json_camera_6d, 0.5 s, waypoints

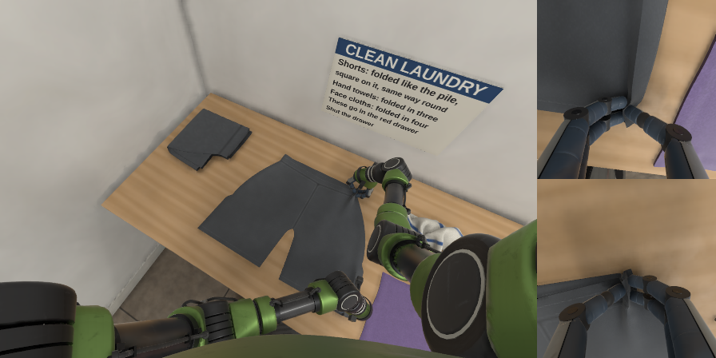R 365 53 1058, 0 50 87, 82 49 -28, 2, tips 0 -9 142, 12 10 144, -12 10 144. L 253 427 844, 0 50 87, 91 36 -21, 0, tips 0 6 141, 12 -8 143, -12 -8 143. Base. Head -5 60. Camera 1760, 0 -50 -87
{"right": {"position": [0.365, 0.053, 1.058], "rotation": [0.568, -0.714, 0.408, 0.823, 0.494, -0.281], "gripper": 0.002, "thumb": [0.000, -0.009, 0.142], "index": [0.012, 0.010, 0.144], "middle": [-0.012, 0.010, 0.144]}, "left": {"position": [0.253, 0.427, 0.844], "rotation": [0.416, -0.789, 0.452, 0.910, 0.361, -0.207], "gripper": 0.000, "thumb": [0.000, 0.006, 0.141], "index": [0.012, -0.008, 0.143], "middle": [-0.012, -0.008, 0.143]}, "base": [0.000, 0.000, 0.000], "head": [-0.086, 1.047]}

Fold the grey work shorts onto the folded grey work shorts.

{"right": {"position": [0.363, 0.045, 1.047], "rotation": [0.571, -0.711, 0.411, 0.821, 0.492, -0.289], "gripper": 0.000, "thumb": [0.000, 0.007, 0.134], "index": [0.012, -0.004, 0.138], "middle": [-0.012, -0.003, 0.139]}, "left": {"position": [0.247, 0.407, 0.815], "rotation": [0.420, -0.826, 0.376, 0.905, 0.353, -0.238], "gripper": 0.000, "thumb": [0.000, -0.008, 0.133], "index": [0.012, 0.004, 0.138], "middle": [-0.012, 0.003, 0.138]}, "base": [0.000, 0.000, 0.000], "head": [-0.084, 1.047]}
